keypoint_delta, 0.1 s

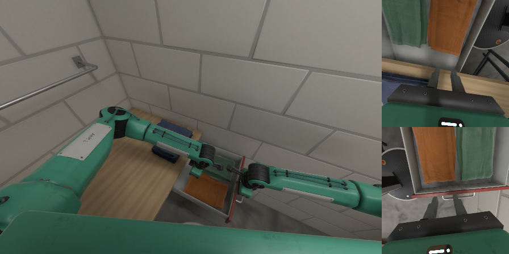R 235 681 222, -8 99 11, 35 -8 93, 38. L 16 663 298, -22 97 11, -41 1 -91, 28. Base. Camera 1554, 0 73 69, 100 0 0

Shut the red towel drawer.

R521504491497500517484491519 L488491498506500496500500499
